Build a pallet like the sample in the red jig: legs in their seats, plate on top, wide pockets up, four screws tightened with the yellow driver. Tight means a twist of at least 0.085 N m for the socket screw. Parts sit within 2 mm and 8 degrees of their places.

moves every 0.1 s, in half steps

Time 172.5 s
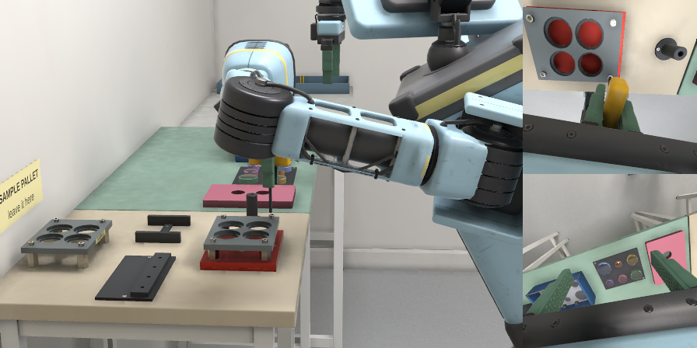C516 R540575700500600499478499402110e612535718 L504606598500600501518499598015e497559521

L502498499500382500500e507474501
L500498500499382498500
L500498500499388498500
L501500502500394500500
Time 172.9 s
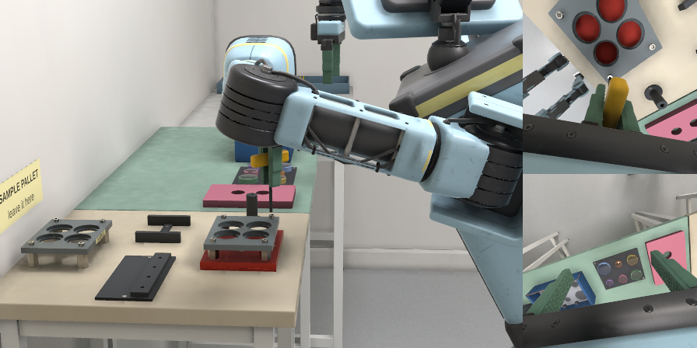C516 R540575700500600499478499402110e612535718 L504606598501600500437500578015e498555521

L501500502500392500500
L500498500500386500500
L500498500500384500500e508476499
L500500500500382500500
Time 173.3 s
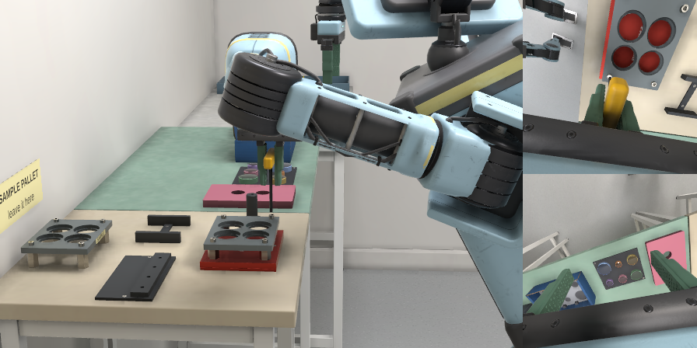C516 R540575700500600499478499402110e612535718 L504606598500600500401500515015e499551521

L500498500500382500500e511472500
L500498500501382497500
L500498500502382499500e513470499
L500500500500382500500
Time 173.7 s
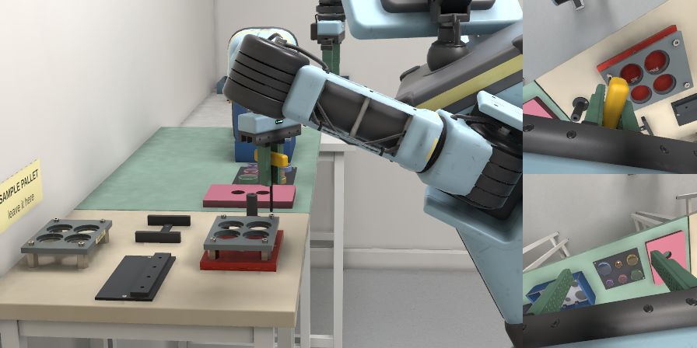C516 R540575700500600499478499402110e612535718 L504606598501600500434500425015e502545521

L501498502500382500500e515468504
L501498502502382499500
L500498500502382499500e519466503
L499500498499382498500
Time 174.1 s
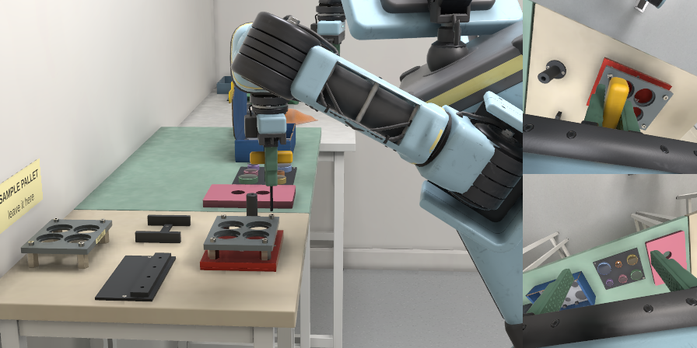C516 R540575700500600499478499402110e612535718 L504606598501600500517500401015e505538521

L500498500499382498500
L499498503500382500500e523462507
L498498501501412502500
L500498500500460500500
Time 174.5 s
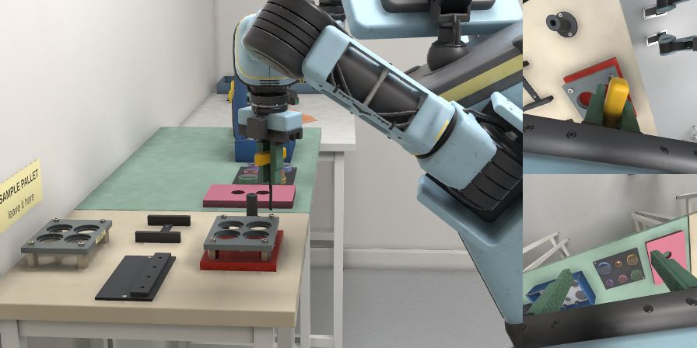C516 R540575700500600499478499402110e612535718 L504606598501600500578500437015e509531523

hold
hold
L501506497501500502500
L501512497501498502500
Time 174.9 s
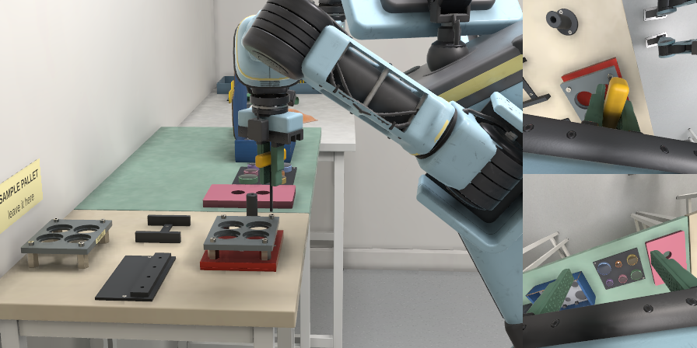C516 R540575700500600499478499402110e612535718 L504607598500600500579500439015e509531523

L501514497
L500512500500508500500
L500508500500546500500
L500504500500588500500e484526494
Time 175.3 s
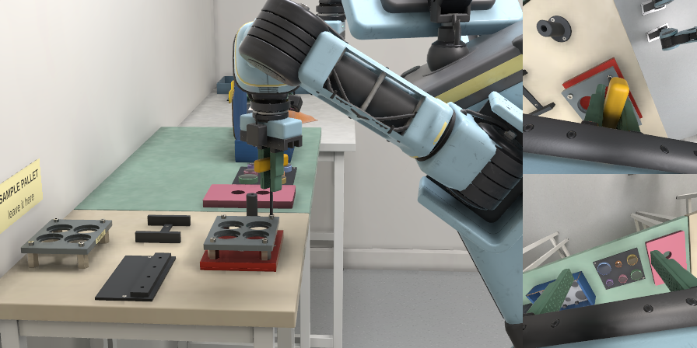C516 R540575700500600499478499402110e612535718 L504609598500600501563500422015e508534523

L500502500500606500500
L502502499498610501500
L502502499498610501500e483530497
L502502499500610500500
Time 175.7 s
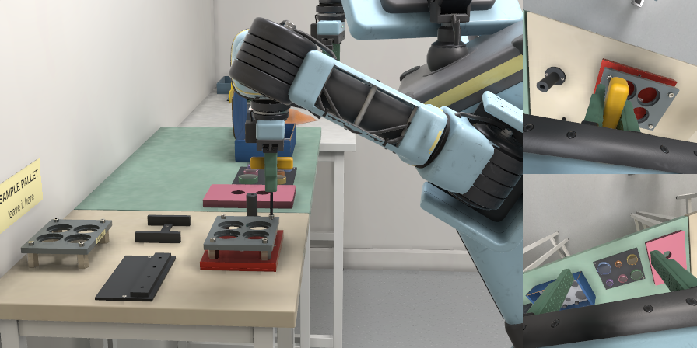C516 R540575700500600499478499402110e612535718 L505609598500600501485501401015e504540521

L502502499499610498500e485530496
L502502499499612498500
L502502499499612498500e488528497
L501502497500610500500
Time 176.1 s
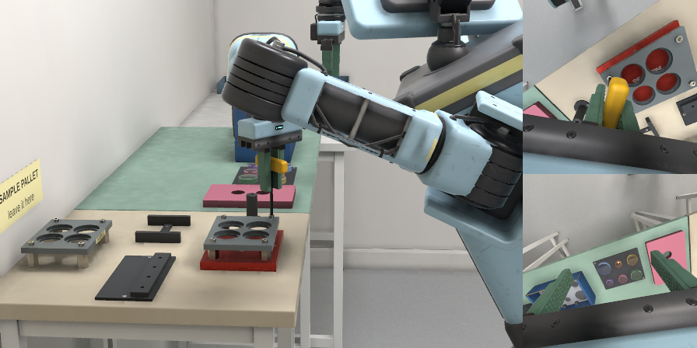C516 R540575700500600499478499402110e612535718 L505609598501600501417501445015e501546520

L501502497498610501500
L501502497498610501500e491524500
L501502497497610499500
L501502497497610499500e493522503
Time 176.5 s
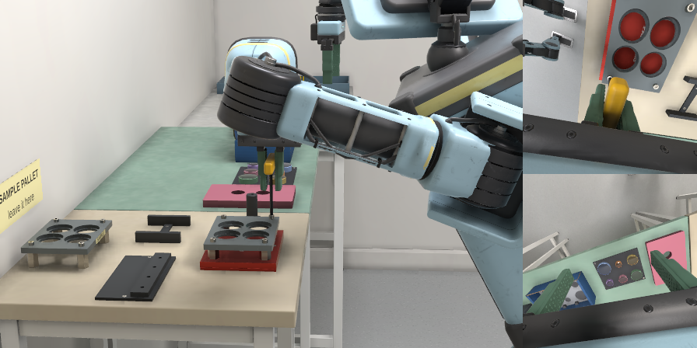C516 R540575700500600499478499402110e612535718 L505609598501600501403501524015e499552520

L501502497498610501500
L501502497498612501500e494520505
L501502497498612501500
L501502497497610499500e495516504
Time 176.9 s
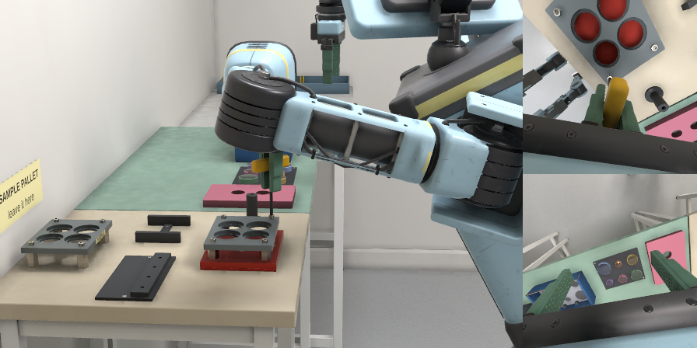C516 R540575700500600499478499402110e612535718 L505609598500600501453499588015e497557520

L501502497497610499500
L501504497498612501500
L501504497498612501500e496518500
L499504498497610499500
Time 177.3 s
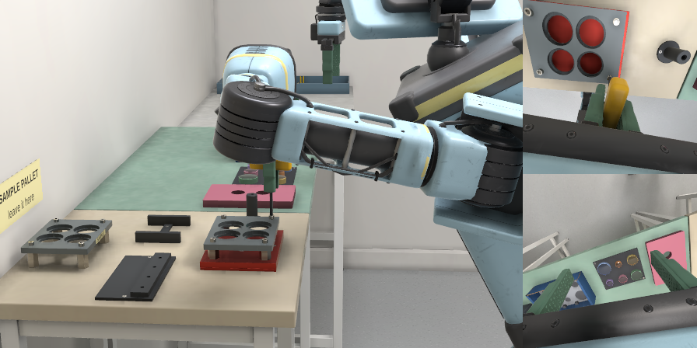C516 R540575700500600499478499402110e612535718 L505609598500600501534499594015e497561521

L499504498497610499500
L499504498498610501500e496516502
L501504497500610500500
L501502497498602501500
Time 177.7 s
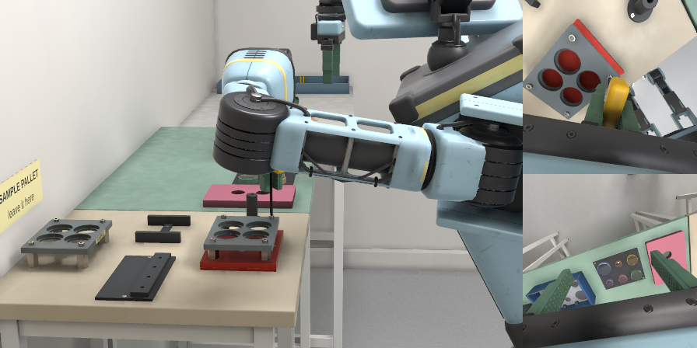C516 R540575700500600499478499402110e612535718 L504609598500600501592499540015e496564521

L501496497497560499500
L499490498497506499500e501488502
L501488497499446498500e504478500
L501492497500402500500e504478500
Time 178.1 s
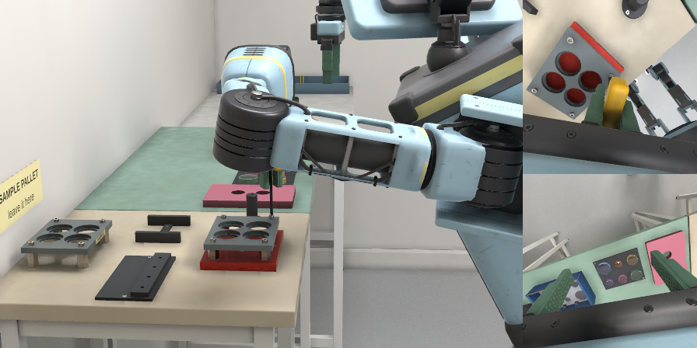C516 R540575700500600499478499402110e612535718 L505607597501600500587499550015e496564521

L500498500500386500500e504482498
L500500500500382500500
L500500500500382500500e505480496
L500500500500382500500
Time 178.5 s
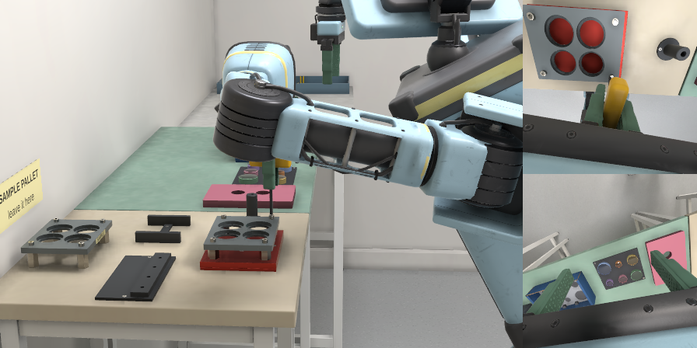C516 R540575700500600499478499402110e612535718 L504607597500600500517500599015e497560521

L501498502500382500500e506476499
L501498502499382498500
L500498500499382498500e507474497
L500498500500382500500
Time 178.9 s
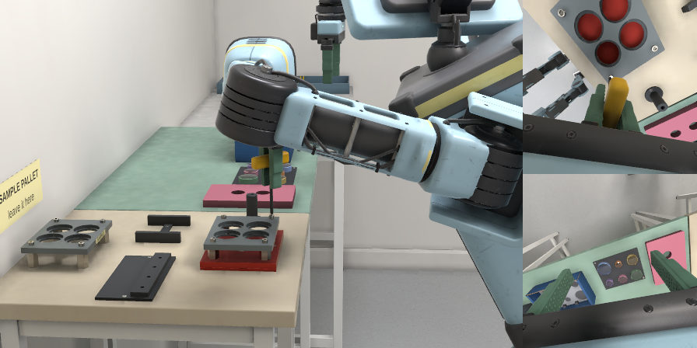C516 R540575700500600499478499402110e612535718 L504607597501600500434501575015e498555521

L500498500500382500500
L503500501500382500500e508476499
L501498502500382500500
L501498502502382499500e511472500
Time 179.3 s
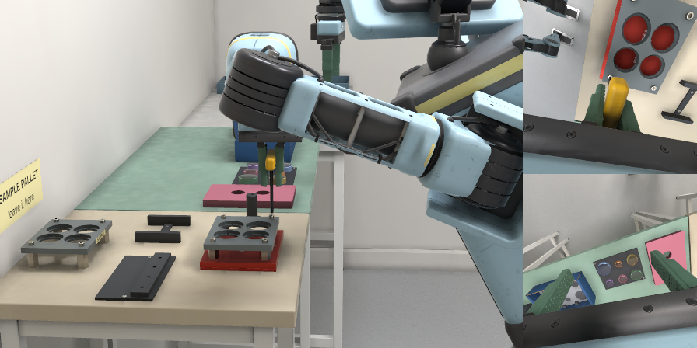C516 R540575700500600499478499402110e612535718 L505607598501600500400501496015e500550520

L500500500502382499500
L499498498500382500500e513470501
L500498500499382498500
L499498503500382500500e515468504
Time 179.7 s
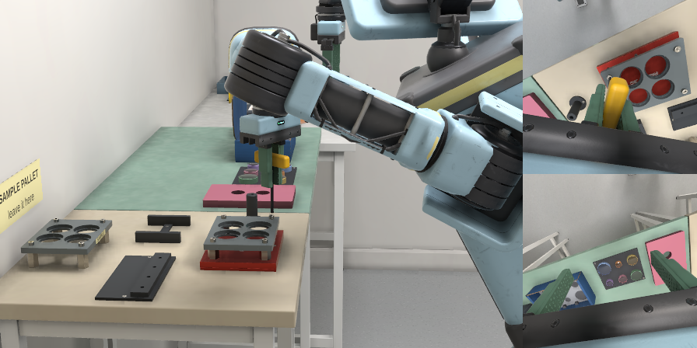C516 R540575700500600499478499402110e612535718 L505607598501600500440501420015e502544520

L498498501500382500500
L500498500502382499500e518466505
L500500500502382499500
L500498500500382500500e521464508
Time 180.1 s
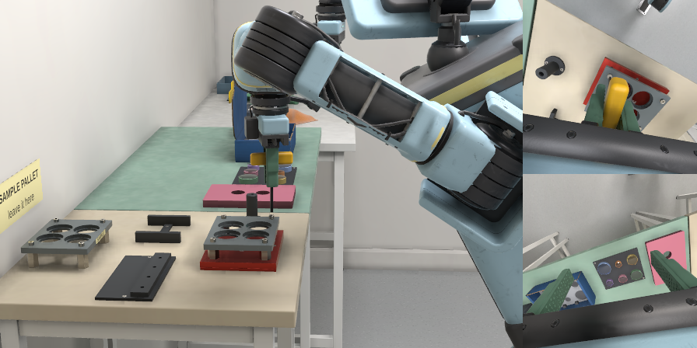C516 R540575700500600499478499402110e612535718 L505607598501600501524500403015e506536521

L500500500500382500500
L500498500502390499500e524464509
L500498500502430499500
hold
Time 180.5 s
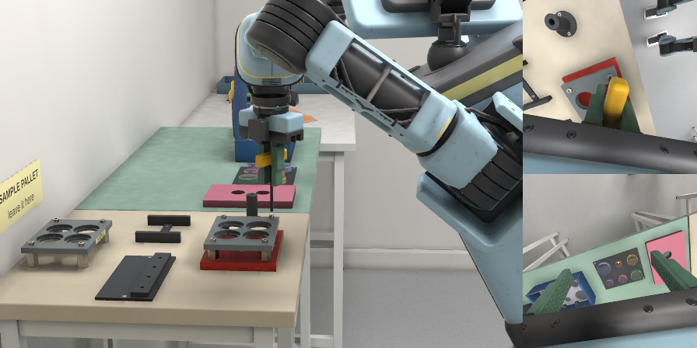C516 R540575700500600499478499402110e612535718 L505606598500600501578500437015e510530523

L500502500500496500500
hold
L500500500
hold
L500504500e494510501
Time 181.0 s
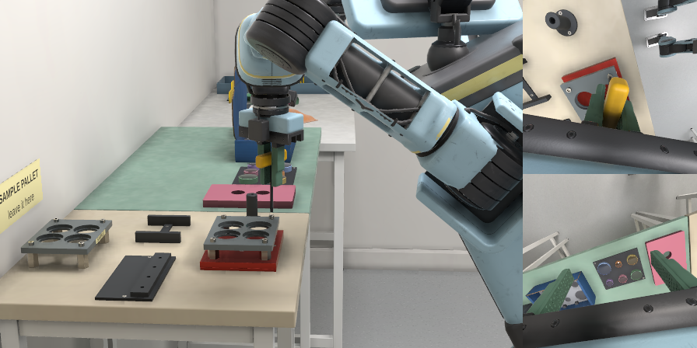C516 R540575700500600499478499402110e612535718 L505606598500600501578500437015e510530523

L498508501497500499500e489516500
L497512499e487518501
L500510500500508500500e487520499
L500508500500546500500e484524494
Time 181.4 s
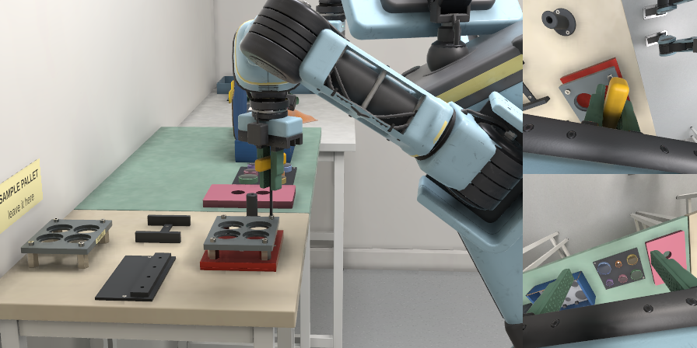C516 R540575700500600499478499402110e612535718 L504608598501600500576499436015e508533523

L500504500500588500500e482530495
L500500500500606500500
L499502498500608500500
L499502498498610501500e486526493
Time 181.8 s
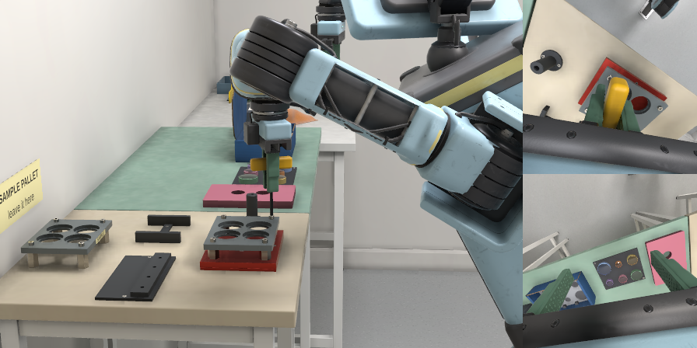C516 R540575700500600499478499402110e612535718 L504609598501600500524500403015e504541521

L500502500499610503500
L500502500498610501500
L499502498500610500500e489526494
L499502498500610500500
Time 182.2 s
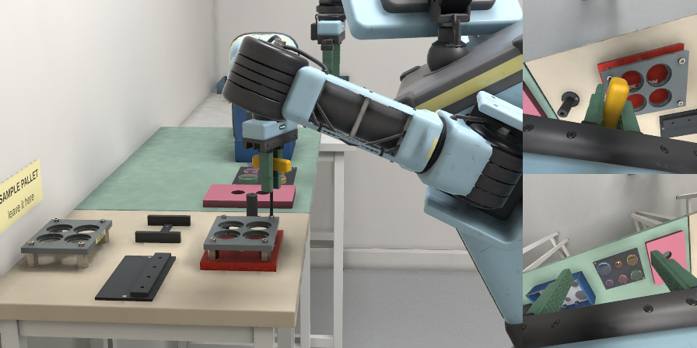C516 R540575700500600499478499402110e612535718 L504609598500600501436501423015e501546521

L499502498498610501500
L500502500498610501500e492520501
L499502498498610501500
L499502498501610502500
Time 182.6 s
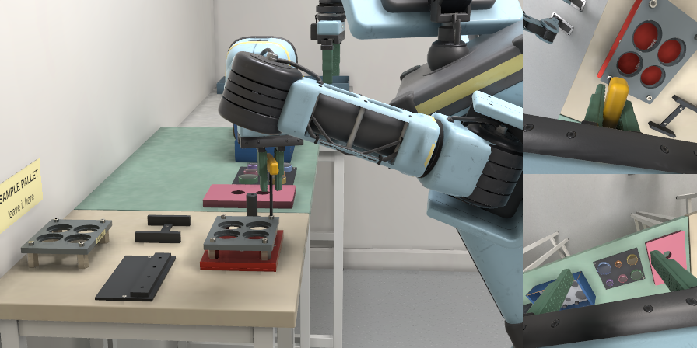C516 R540575700500600499478499402110e612535718 L504609598501600501400501495015e499551520

L499502498500610500500e493524499
L499502498498610501500
L500502500499610503500e495518502
L500502500499608503500e497508499
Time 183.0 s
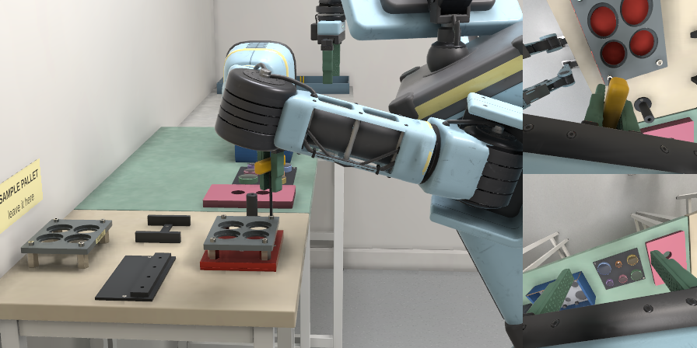C516 R540575700500600499478499402110e612535718 L504609598501600501429500570015e498556520

L499502498500606500500e499504503
L499502498500606500500
L499502498498608501500
L500502500498610501500e496514506
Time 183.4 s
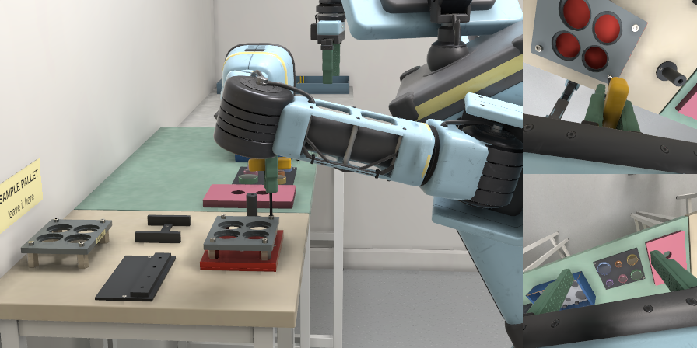C516 R540575700500600499478499402110e612535718 L504609598501600501501499600015e497559520

L500502500500610500500
L499502498500610500500
L499502498500610500500e496518502
L500502500498610501500
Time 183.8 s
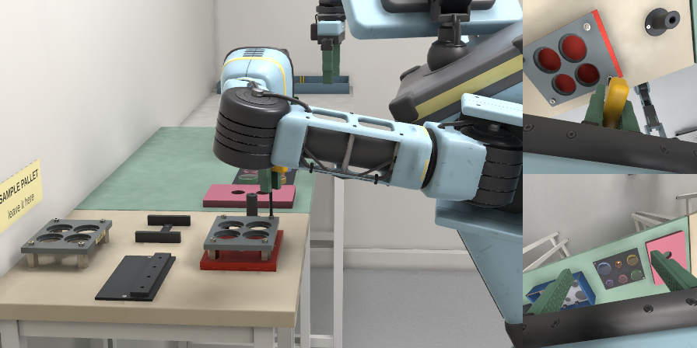C516 R540575700500600499478499402110e612535718 L504609598502600501574498567015e496563521

L502502499498604501500
L501496497500564500500e499502503
L501490497500512500500
L501488497500452500500
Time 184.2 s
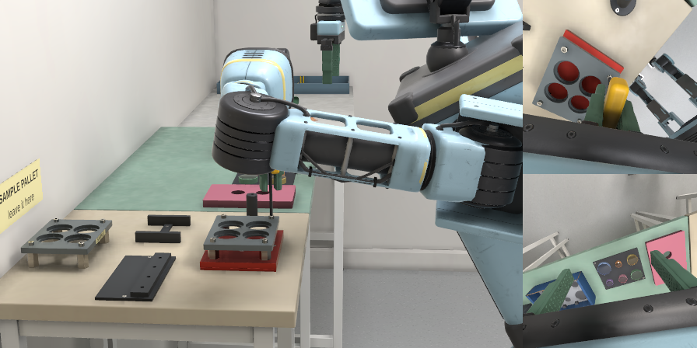C516 R540575700500600499478499402110e612535718 L504608598501600501596499526015e496564521

L500492500499410498500
L500498500499416498500e504480500
L501500502500442500500
L500498500500458500500
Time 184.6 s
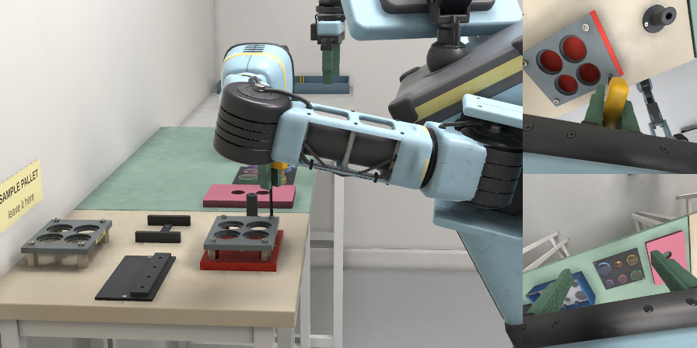C516 R540575700500600499478499402110e612535718 L504607598501600500568499573015e496561521

L500498500500460500500
L500500500500460500500
L500500500500458500500
L500500500500432500500
